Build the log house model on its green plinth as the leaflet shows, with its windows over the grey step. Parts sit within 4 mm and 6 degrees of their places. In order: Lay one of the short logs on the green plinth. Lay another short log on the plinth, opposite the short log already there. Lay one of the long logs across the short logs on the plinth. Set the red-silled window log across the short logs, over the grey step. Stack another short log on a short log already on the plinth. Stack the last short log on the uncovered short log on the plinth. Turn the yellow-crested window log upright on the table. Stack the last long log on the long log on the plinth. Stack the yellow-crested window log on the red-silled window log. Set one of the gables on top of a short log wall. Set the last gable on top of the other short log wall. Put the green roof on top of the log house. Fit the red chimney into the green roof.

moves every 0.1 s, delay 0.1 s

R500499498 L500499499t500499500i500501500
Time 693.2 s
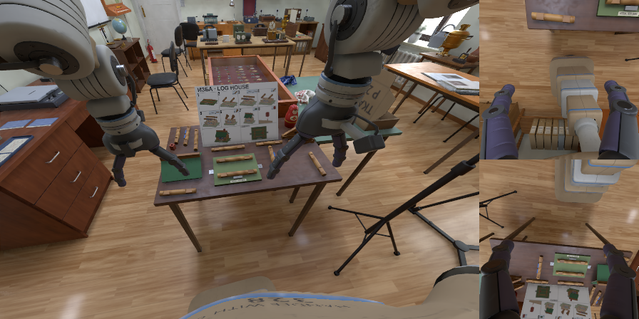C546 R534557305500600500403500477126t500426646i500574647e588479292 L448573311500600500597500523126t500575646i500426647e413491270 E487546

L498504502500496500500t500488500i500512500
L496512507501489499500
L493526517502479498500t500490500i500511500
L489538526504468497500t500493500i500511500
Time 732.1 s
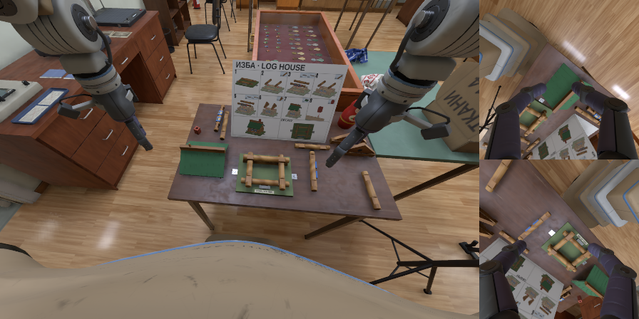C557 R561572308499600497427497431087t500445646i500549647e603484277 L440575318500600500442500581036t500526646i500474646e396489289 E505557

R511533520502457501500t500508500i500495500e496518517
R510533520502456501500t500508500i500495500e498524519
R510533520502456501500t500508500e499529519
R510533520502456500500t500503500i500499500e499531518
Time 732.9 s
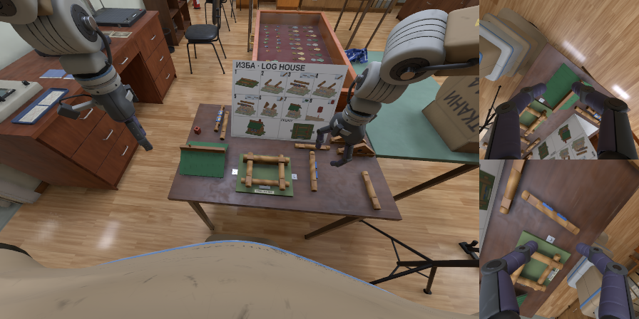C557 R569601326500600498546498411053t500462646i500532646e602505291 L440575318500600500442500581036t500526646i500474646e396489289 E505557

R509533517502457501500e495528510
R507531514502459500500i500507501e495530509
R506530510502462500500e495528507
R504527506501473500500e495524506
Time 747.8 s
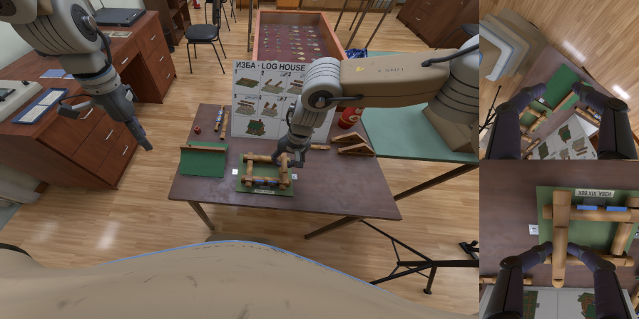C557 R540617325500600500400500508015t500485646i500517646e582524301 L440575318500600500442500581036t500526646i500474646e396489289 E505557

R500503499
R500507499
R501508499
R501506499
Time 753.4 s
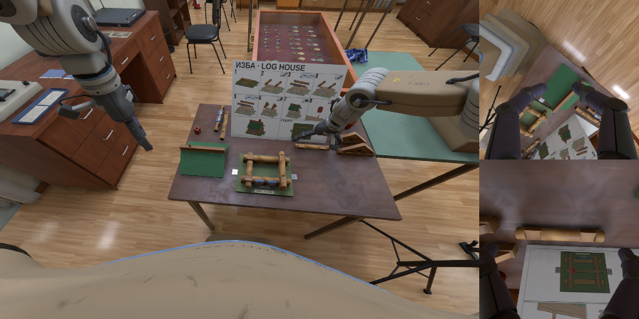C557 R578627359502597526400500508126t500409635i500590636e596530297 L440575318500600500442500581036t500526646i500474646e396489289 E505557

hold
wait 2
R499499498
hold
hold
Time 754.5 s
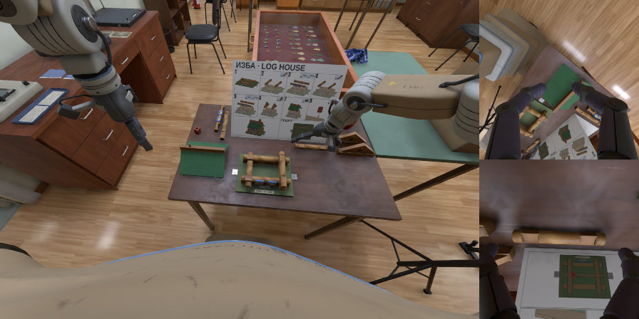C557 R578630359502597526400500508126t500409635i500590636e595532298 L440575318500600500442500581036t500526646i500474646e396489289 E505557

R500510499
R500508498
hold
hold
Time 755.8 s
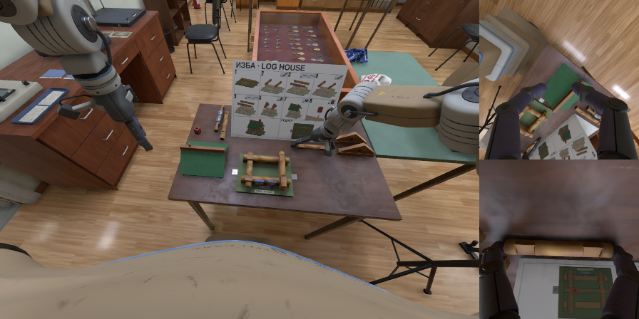C557 R578635359502597526400500508126t500418642i500582642e594536298 L440575318500600500442500581036t500526646i500474646e396489289 E505557

Rt500513505i500478507
Rt500520506i500468508
hold
Rt500521507i500469508
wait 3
R500492498
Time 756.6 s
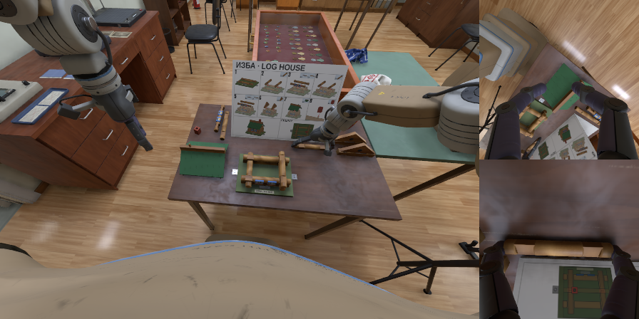C557 R578635359502597526400500508126t500420642i500579643e594536298 L440575318500600500442500581036t500526646i500474646e396489289 E505557

R498483498500498500500
R486471499500489502500
R473464499500480503500
R460465497501474503500
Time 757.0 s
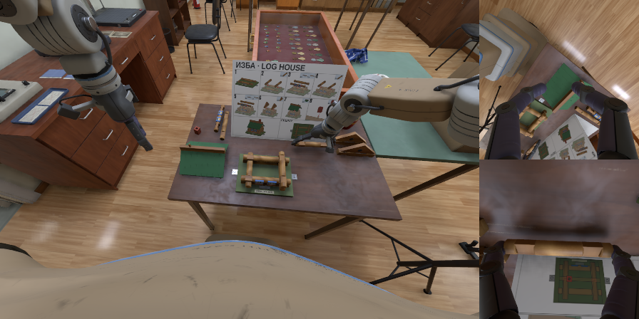C557 R575629359499597526400499501126t500420642i500579643e595532298 L440575318500600500442500581036t500526646i500474646e396489289 E505557

R450470493500472503500
R446476488500471502500
R444480482500470501500
R447485475500470501500
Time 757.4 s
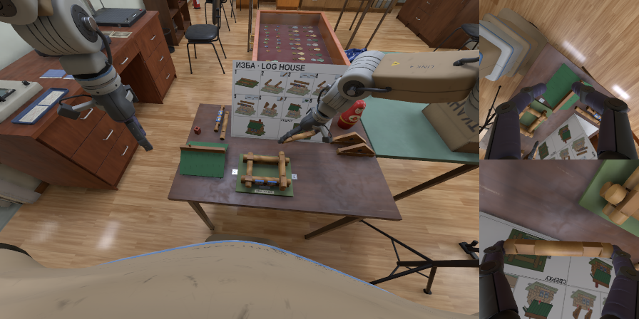C557 R554616356485596523408496460126t500420642i500579643e592523299 L440575318500600500442500581036t500526646i500474646e396489289 E505557

R449488470500470500500
R450492466500469499500e476488503
R451495465501468499500
R451498463501465499500
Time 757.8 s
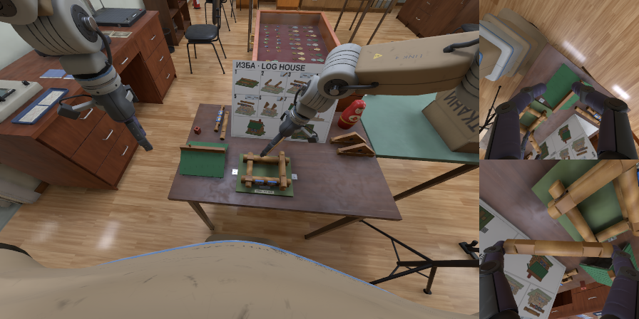C557 R531611344477596515436497423126t500420642i500579643e584517300 L440575318500600500442500581036t500526646i500474646e396489289 E505557

R455502465501465499500
R467509474502471500500
R480515482502478500500
R491515490501488500500
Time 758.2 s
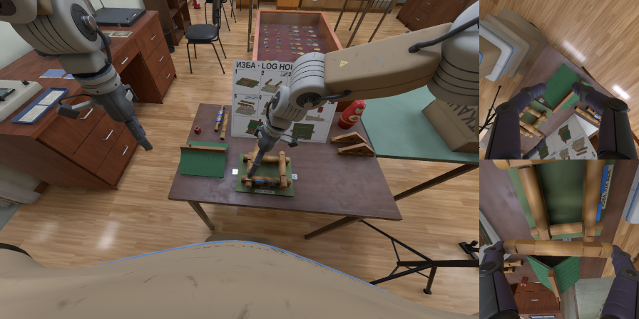C557 R513612330474597505480500402126t500420642i500579643e572516301 L440575318500600500442500581036t500526646i500474646e397489289 E505557

R498510496500496500500
R500504498500499500500
hold
R501499499
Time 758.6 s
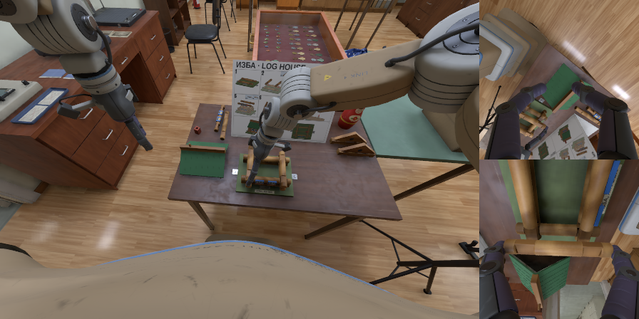C557 R510618327474597502492500400126t500420642i500579643e569519301 L440575318500600500442500581036t500526646i500474646e396489289 E505557

hold
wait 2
R502498499
R503498500
hold
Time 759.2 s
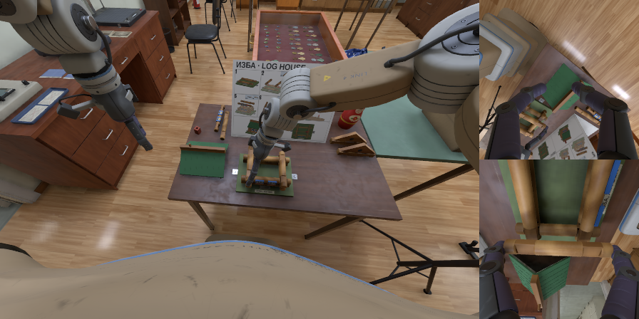C557 R510618327474597502492500400126t500420642i500579643e569519301 L440575318500600500442500581036t500526646i500474646e396489289 E505557

R501499499
Rt500521507i500471508
hold
R501501498
R500505498
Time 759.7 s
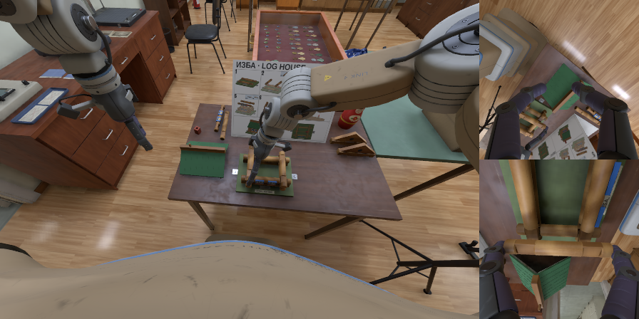C557 R510618327474597502492500400126t500420642i500579643e569519301 L440575318500600500442500581036t500526646i500474646e396489289 E505557

R500507499
R501507499
R501506499
R501505499
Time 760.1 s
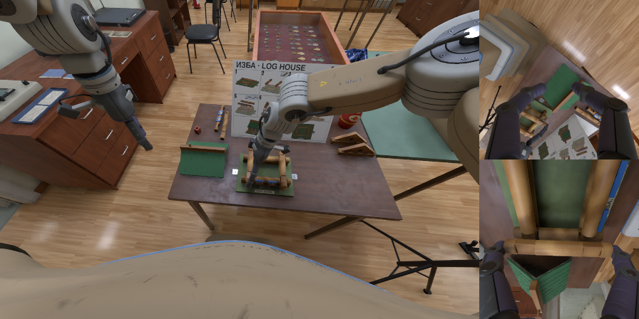C557 R510621327474597502492500400126t500420642i500579643e568521301 L440575318500600500442500581036t500526646i500474646e396489289 E505557

R501504499
R501503499
R501502499
hold
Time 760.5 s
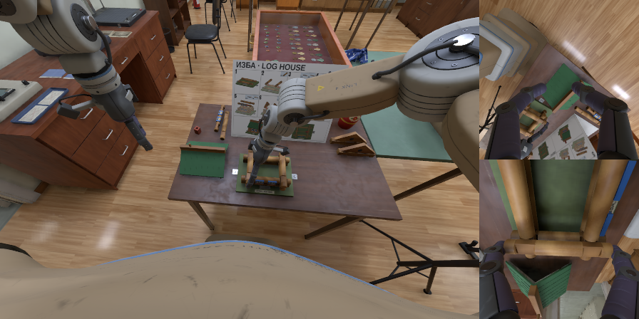C557 R510623327474597502492500400126t500420642i500579643e568523301 L440575318500600500442500581036t500526646i500474646e396489289 E505557

hold
Rt500516506i500478507
Rt500505502i500493503
Rt500499499i500501499
Rt500497498i500503498
Rt500495497i500504497
Rt500492495i500508495
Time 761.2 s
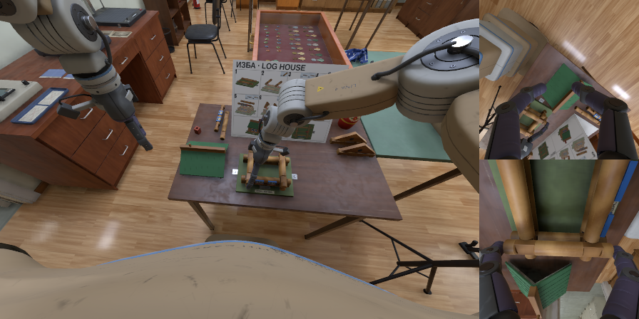C557 R510624327474597502492500400126t500417640i500582641e568524302 L440575318500600500442500581036t500526646i500474646e396489289 E505557

Rt500494496i500506496
Rt500497498i500503498
R501497498i500501500
R501492498
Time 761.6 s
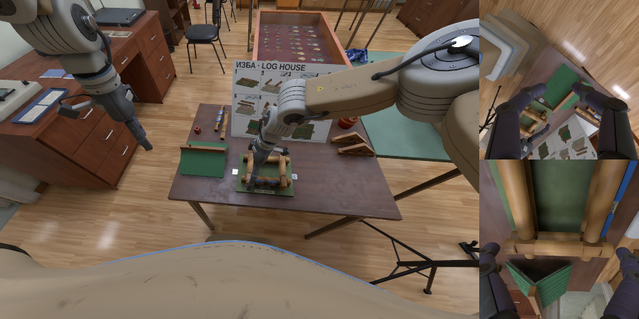C557 R510624327474597502492500400126t500410636i500588637e568524302 L440575318500600500442500581036t500526646i500474646e396489289 E505557

R501486499
R501482499e501488499
R501482499e499485498
R501488499e500492499
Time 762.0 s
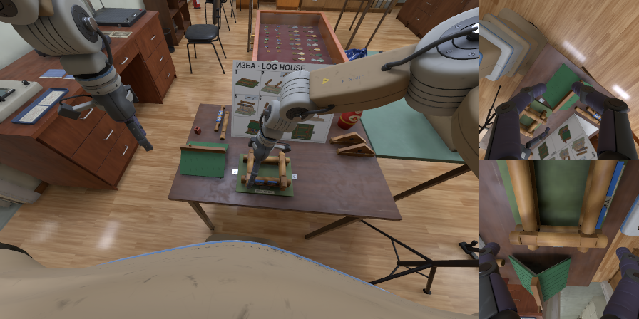C557 R510618327474597503492501400126t500410636i500588638e569521301 L440575318500600500442501581036t500526646i500474646e396490289 E505557

Re501500500
hold
hold
R508494496
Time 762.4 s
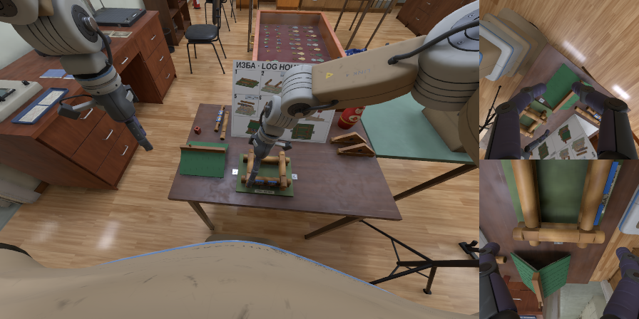C557 R510616327474597503492500400126t500410636i500588638e569518301 L440575318500600500442501581036t500526646i500474646e396489289 E505557

R516488494499501499500
R528480491498502497500
R537474488498502496500
R543471487498502495500e528471489
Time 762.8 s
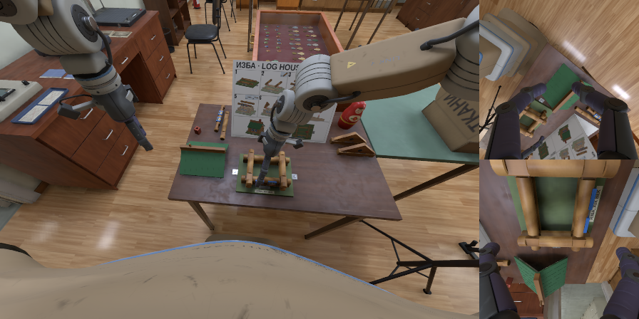C557 R519610325477597502490499401126t500410636i500588638e575514300 L440575318500600500442501581036t500526646i500474646e396489289 E505557

R545471486498503494500
R545470485498503494500
R545469484498503494500
R546469484498503494500
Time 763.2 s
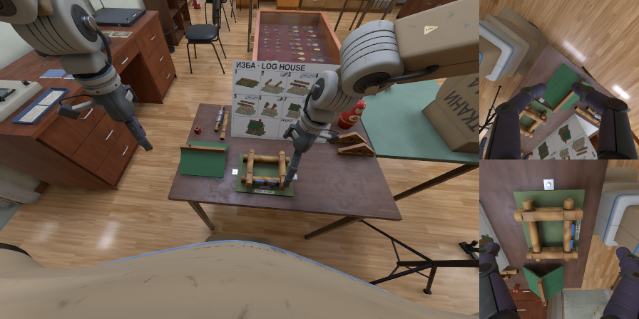C557 R538598319485599501485499401126t500410636i500588638e588501294 L440575318500600500442501581036t500526646i500474646e396489289 E505557

R546469485499503494500
R545470484499503495500e524477474
R545470484499503494500e526482473
R543471484499503494500e525490476
